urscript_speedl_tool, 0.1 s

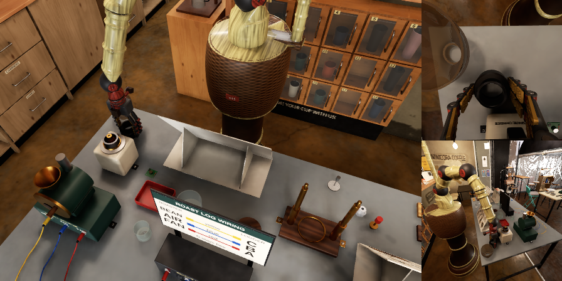R -390 1026 893, 2 100 1, 93 -1 -37, 80. Camera 1062, -2 78 62, 100 2 0

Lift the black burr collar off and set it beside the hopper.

speedl(in_tool([0.003, 0.000, 0.011, 0.00, 0.00, 0.00]), a=5)
rq_move(111)
